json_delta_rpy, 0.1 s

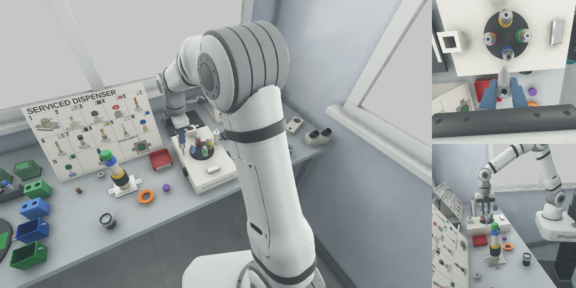R 547 211 1008, -1 0 -100, -94 -35 1, 22. Base. Camera 4 141 1525, 69 -8 -72, -11 -99 0

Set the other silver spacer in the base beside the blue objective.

{"arm": {"position": {"x": 0.0, "y": 0.0, "z": -11.8}, "grip": 0.00}}
